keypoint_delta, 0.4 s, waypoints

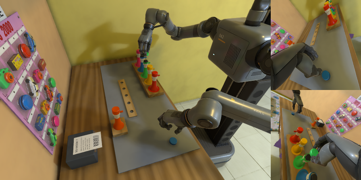R 55 413 847, -1 100 -1, -51 -1 -86, 26, tips 16 27 123, 26 70 124, 6 68 124, -14 43 56. L 139 541 369, -2 100 2, 75 3 -66, 41, tips 17 -18 124, 26 -75 124, 6 -75 125, -13 -40 67. Base. Camera 626, -2 65 76, 100 3 0

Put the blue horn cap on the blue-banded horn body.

R500500500492500487508500513t501516496i500495499m500490497r500500500 L516523475499500503505501496t500500500i500500500m500500500r500500500
